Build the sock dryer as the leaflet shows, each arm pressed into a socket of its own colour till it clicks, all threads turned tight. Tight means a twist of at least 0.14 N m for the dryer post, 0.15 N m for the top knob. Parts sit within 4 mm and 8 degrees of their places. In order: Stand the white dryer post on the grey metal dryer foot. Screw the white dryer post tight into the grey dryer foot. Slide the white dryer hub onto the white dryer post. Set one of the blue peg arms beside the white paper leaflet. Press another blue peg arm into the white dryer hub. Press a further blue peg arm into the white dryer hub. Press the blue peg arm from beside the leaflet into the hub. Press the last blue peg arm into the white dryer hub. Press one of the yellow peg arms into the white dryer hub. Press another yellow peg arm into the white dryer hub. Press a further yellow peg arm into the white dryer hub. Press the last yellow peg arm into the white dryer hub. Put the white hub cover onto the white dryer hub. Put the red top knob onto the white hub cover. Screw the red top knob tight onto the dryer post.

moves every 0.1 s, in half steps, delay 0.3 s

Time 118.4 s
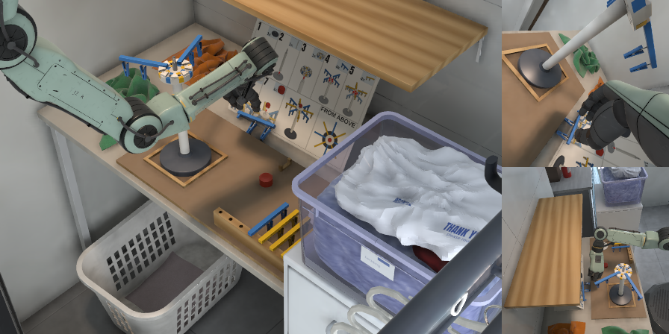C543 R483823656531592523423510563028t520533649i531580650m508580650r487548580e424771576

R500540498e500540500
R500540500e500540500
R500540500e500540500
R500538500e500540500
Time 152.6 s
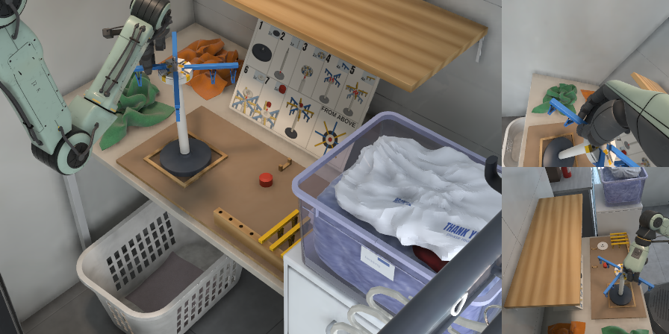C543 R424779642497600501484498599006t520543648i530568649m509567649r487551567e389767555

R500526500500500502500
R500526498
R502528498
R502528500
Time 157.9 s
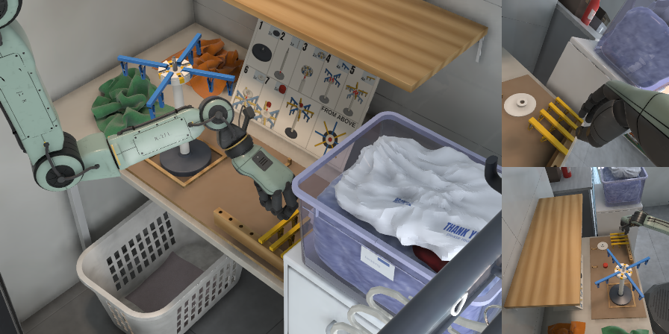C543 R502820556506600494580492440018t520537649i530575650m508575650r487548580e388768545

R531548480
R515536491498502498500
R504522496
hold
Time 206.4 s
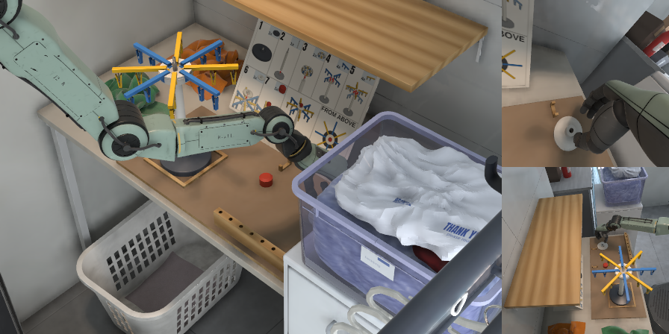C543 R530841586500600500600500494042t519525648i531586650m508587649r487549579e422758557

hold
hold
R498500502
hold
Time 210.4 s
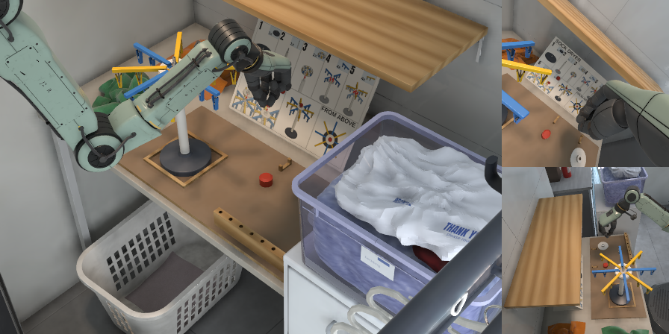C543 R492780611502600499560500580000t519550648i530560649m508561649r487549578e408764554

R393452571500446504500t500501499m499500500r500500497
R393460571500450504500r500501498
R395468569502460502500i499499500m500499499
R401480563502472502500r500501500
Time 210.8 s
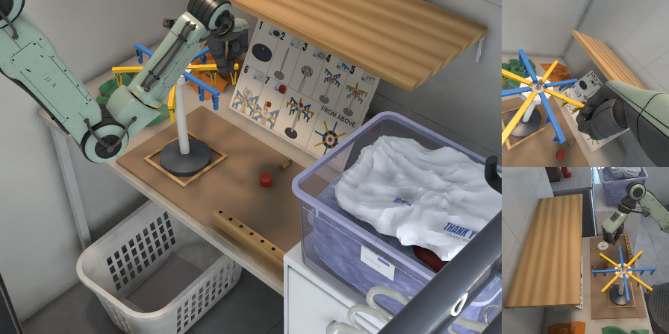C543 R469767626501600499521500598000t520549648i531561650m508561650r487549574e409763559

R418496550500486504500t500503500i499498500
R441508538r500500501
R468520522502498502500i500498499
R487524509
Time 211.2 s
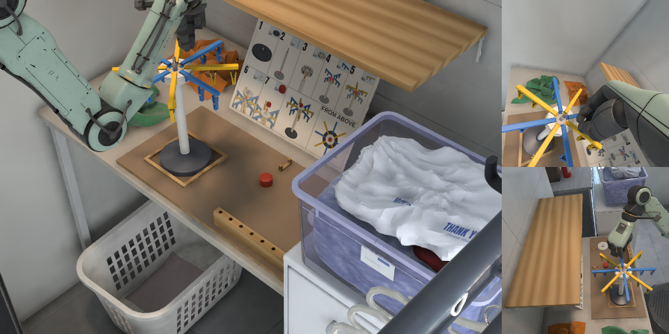C543 R447761640501600499495501600000t520549648i531562650m508561649r487550572e407762567

R496522502t500502499
R500516500r500500501
Rt500502499
hold
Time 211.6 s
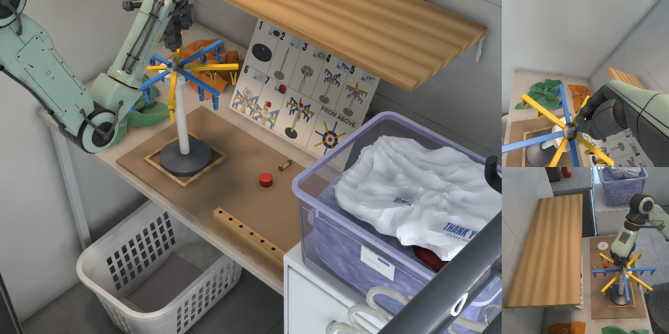C543 R440765644500600500493501600000t520550649i531561650m508561649r487549573e402763567

Rt500503499
R500500500r500500499
R502498498t500502500i499499500
R508488495t500496500i500505500m500505500r500500501
R521482487500502500500t500487501i500514501m500515501r500499505
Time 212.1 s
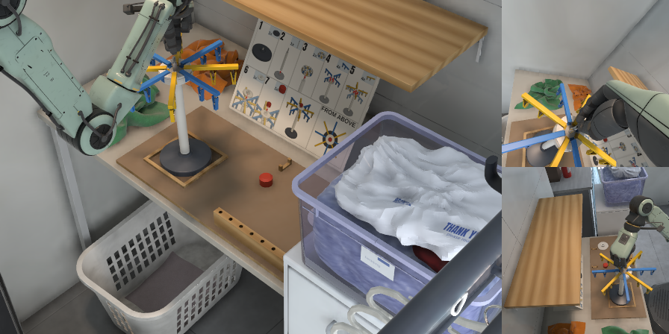C543 R440767644500600500493500600000t520549648i531561650m508561649r487550574e401763566

R548494469500504500500t500481500i500517501m500518500r500499506
R576512451500510500500t500484500i500517500m500516500r500499505
R595528436500524500500m500509500
R603540431500536500500
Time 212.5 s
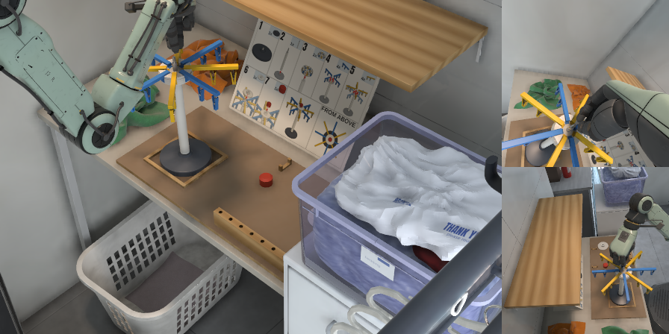C543 R444765642500600500494500600008t520543649i531569650m508570650r487549576e404763566

R605550431498546500500
R603554433498552498500
R601560433498554498500
R599564433500554498500
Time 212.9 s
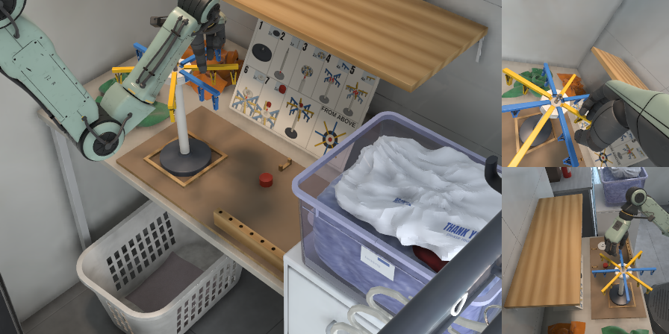C543 R462770630499600500511500599033t520530648i531582650m508582650r487548580e406763560

R599568435500556498500
R597572437498556496500
R594578438498554496500
R590582440498554498500
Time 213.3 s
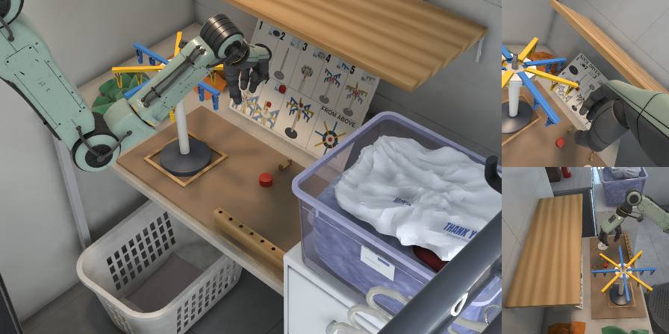C543 R484783615498600500549500587034t520530648i531583650m508582650r487548580e405765554

R586586444498554498500
R584590448498554496500
R573594453498552496500
R565596458498548496500
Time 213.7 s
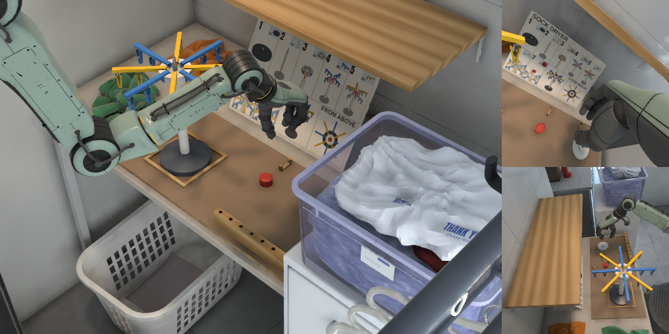C543 R505800601498600500580501560034t520530648i531583650m508582650r487548580e407764551

R550594467498538496500
R538592477498526496500
R527586484498518496500
R519578491
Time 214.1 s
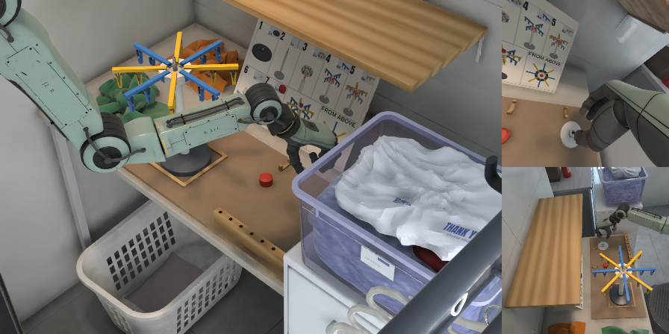C543 R522821590498600500597502525034t520530648i531583650m508583650r487548580e413762552

R508564497
R502544500500502498500
R500524502
R498510502
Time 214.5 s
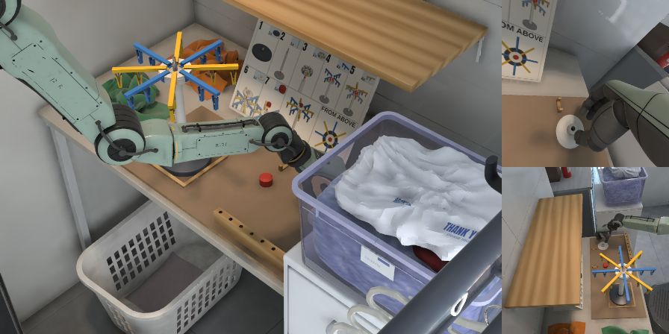C543 R529840586499600500599501511034t520530648i531583650m508583650r487548580e420759554

hold
hold
hold
R502502500500498500500
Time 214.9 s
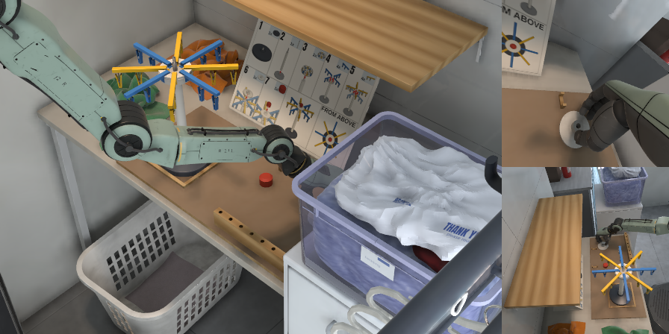C543 R529846586500600500599500510034t520530648i531583650m508583650r487548580e423758555

R504504502
R504514502
R502524500
R500526500
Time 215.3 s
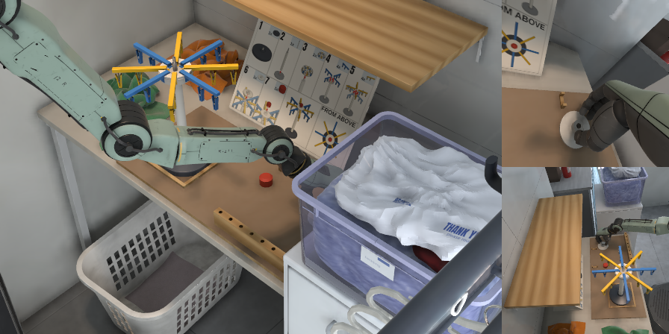C543 R529847586500600500599500511034t520530648i531583650m508583650r487548580e423758555

R500520500
R500510500
hold
hold
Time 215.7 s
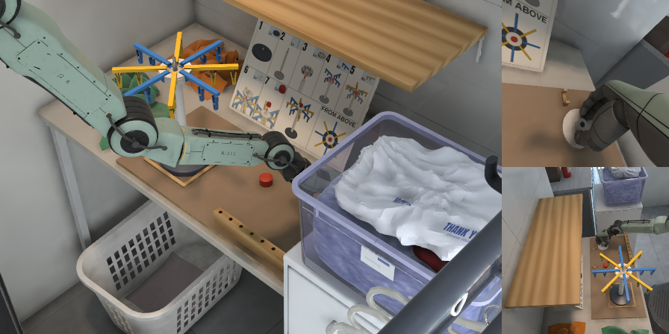C543 R530852586500600500599500511034t520530648i531583650m508583650r487548580e426756556

Rt500501500i500499500m500498500
Rt500504500i500495500m500495500
hold
Rt500504500i500495500m500495500
Rt500504500i500495500m500495500
Rt500504500i500495500m500495500
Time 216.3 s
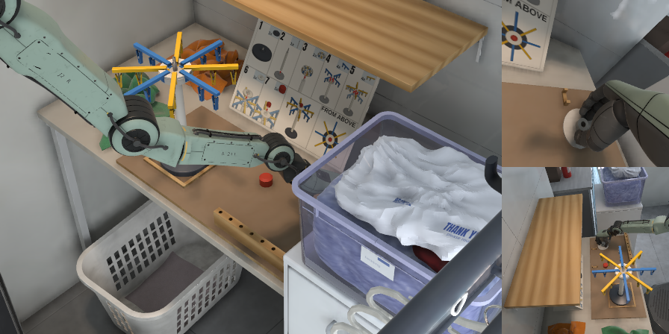C543 R530852586500600500599500511032t520530648i531581650m508581650r487548580e427755556

Rt500505500i500495500m500495500
Rt500499500i500495500m500499500
Ri500494500
Rt500506498i499498499m500497498
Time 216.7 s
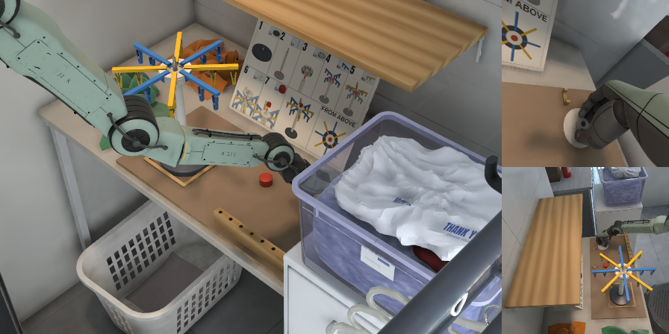C543 R530852586500600500599500511023t520533649i531575650m508575650r487548580e427755556

Rt501516496i499497498m500494497r500500497
Rt502523494i498494497m500491496r500500496
Ri499492497
Rm499490496r500500496
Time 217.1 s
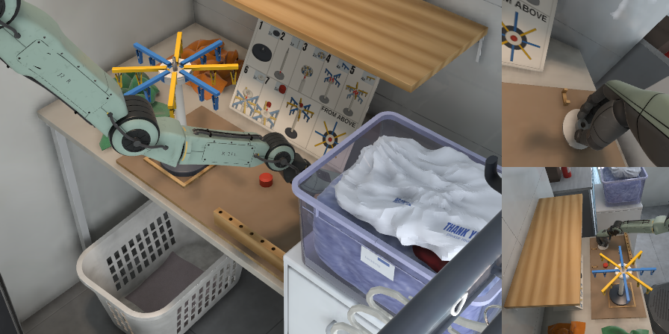C543 R530852586500600500599500511021t519532649i531570650m508573650r487548580e427755556

hold
Rr500500497
Rr500501497
hold
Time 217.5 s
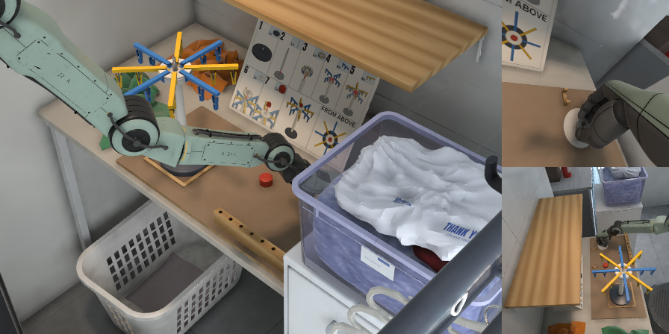C543 R530852586500600500599500511018t520535648i531572650m509573650r487548575e427755556

Rr500501497
hold
Rr500501497
hold
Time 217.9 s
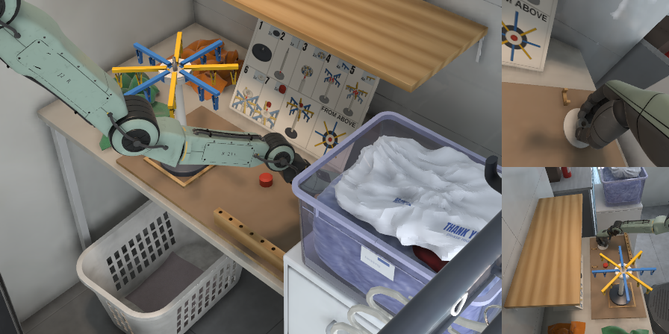C543 R530852586500600500599500511018t520535648i531572650m508573650r487549571e427755556

R500496500
R500490500r500502499
R500484500t501513497i499495499m500492498
R500484500
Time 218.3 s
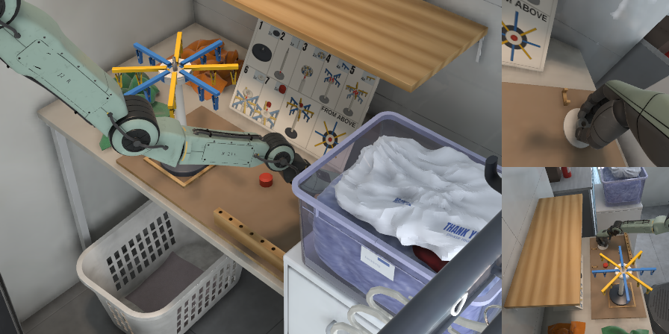C543 R530852586500600500599500511018t520535648i531572650m508573650r487550568e427755556

R500490500m500492497
hold
hold
hold
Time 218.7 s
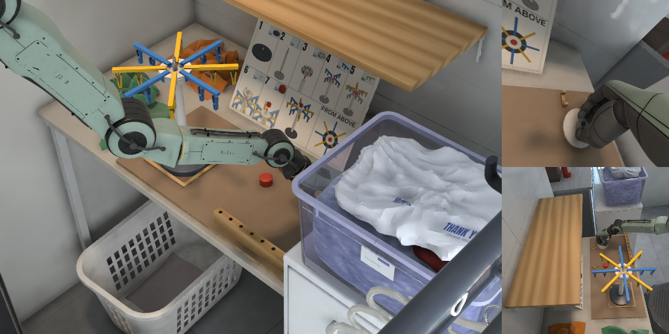C543 R530849586500600500599500511019t520535649i531572650m508573650r487552567e425756555

R500486500
R498468502
R496444506500498500500
R493422512500494500500
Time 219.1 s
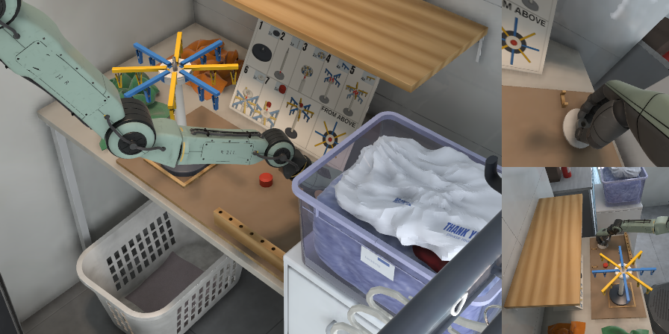C543 R530849586500600500599500511019t520535649i531572650m509573650r487552567e425757555

R487408521500486500500t501516496i498494498
R480402529500478500500t502518495i498493497m499491496
R469398540500466502500t502520494i498492497m499490495
R458396551500456502500
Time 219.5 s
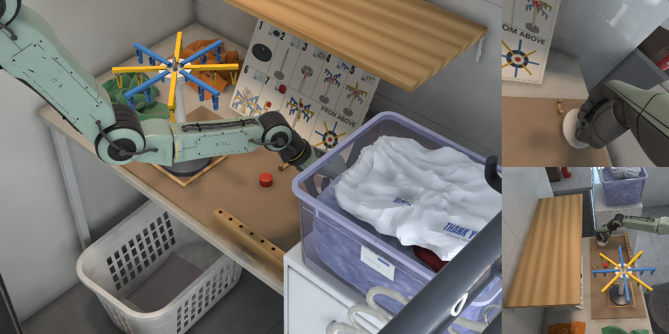C543 R529835588500600500599500515019t520535649i531572650m509573650r487552567e419759554

R450396561500450502500
R439402566500446502500
R431408569500446502500
R425414571500446502500
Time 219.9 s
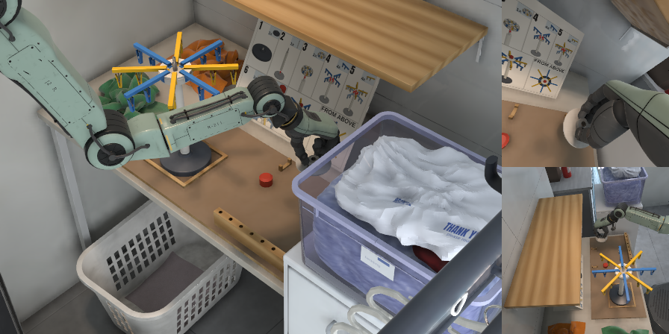C543 R521812597501600500591499541018t520535649i530571650m508573650r487552567e414762553

R419420571502446502500
R415424568502446504500
R409428566500446504500
R403432565500446502500
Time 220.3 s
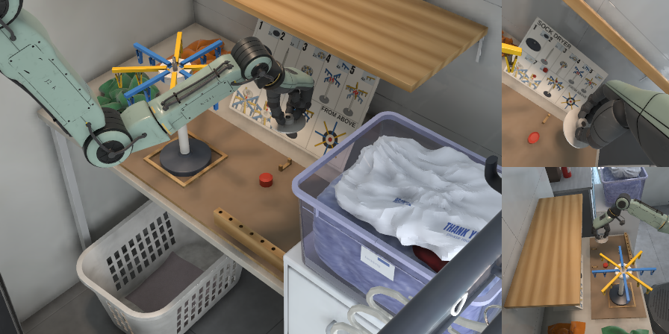C543 R505792612502600499568499574018t520535649i530571650m508573649r487552567e412762555

R399438563500446502500
R396440559500448504500
R392444555500448504500
R388450550500450504500
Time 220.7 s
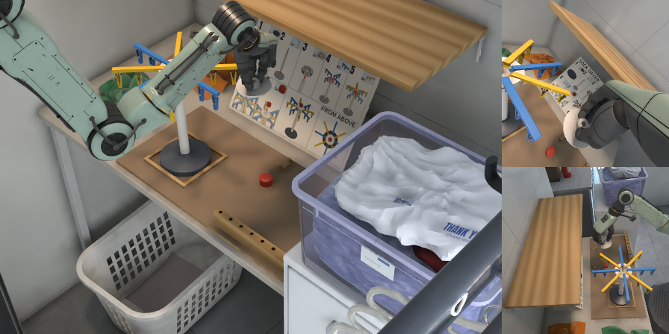C543 R485777626502600500533500594018t520535649i530571650m508573649r487552567e413761560

R387456544502458504500
R389464538502470502500
R404482529500482502500
R427500519
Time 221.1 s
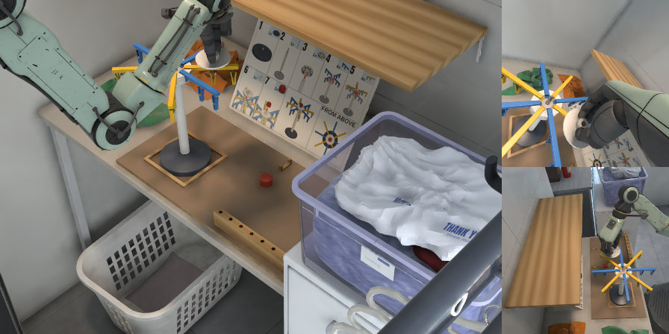C543 R461765638501600500496500600018t520535649i530571650m508573649r487552567e412760566

R453516509
R478524504t500513496i500495498m499493497
R494524502
R500518500
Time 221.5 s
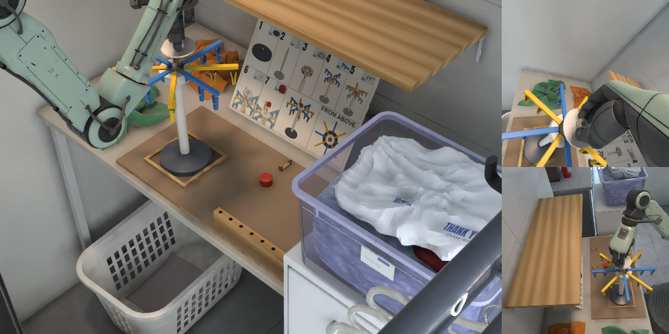C543 R442762643501600500485501599018t520535649i530571650m508573649r487552567e406761569

R500510500t500514497i499495499
hold
hold
hold
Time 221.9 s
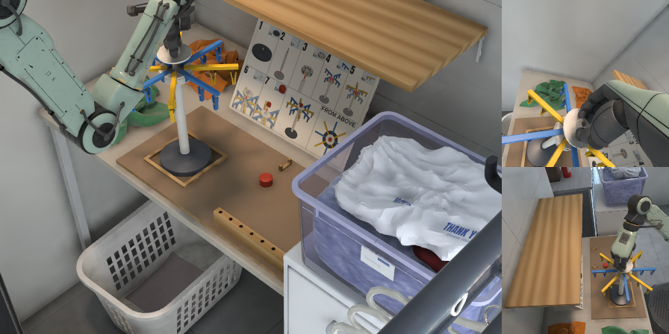C543 R440767643500600500485500599018t520535648i531571649m507573650r487552567e403763566

R500500500
R498500500
R496502500
R498510500
R498518500
R500524500
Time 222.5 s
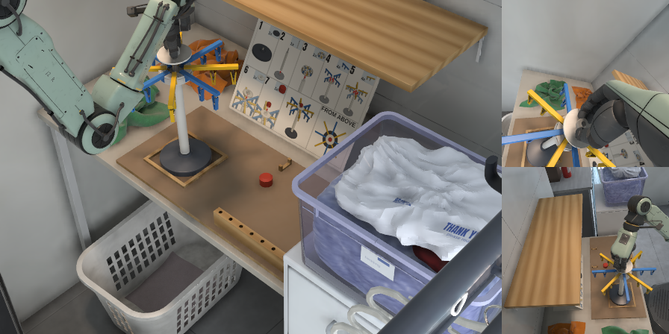C543 R440767643500600500485500599018t519535649i531572650m507573650r487552567e402763566

R500524500
R500520500
R500512500
R500504500
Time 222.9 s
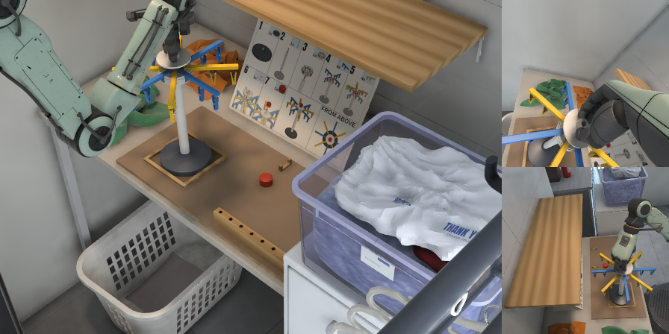C543 R439771644500600500485500599018t519535649i531572650m507573650r487552567e401764565

hold
R500500500
hold
Rt501510498i499496499m500494498
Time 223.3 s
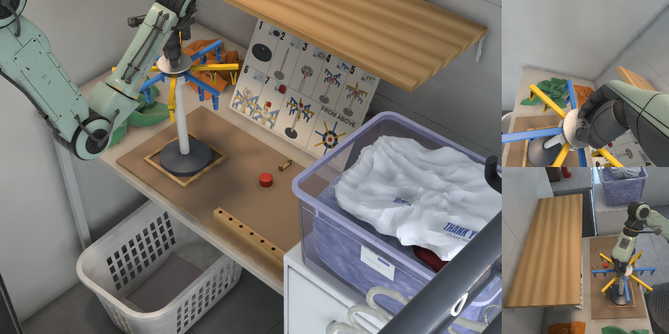C543 R439774644500600500485500599018t519535649i531572650m507573650r487552567e399764563

R500504500t500503499i500499499m500498499
R500508500t500499500i500501500m500501500
R500510500
R500510500i500501500m500501500
Rt500499500i500501500m500501500
Rt500497500i500503500m500503500
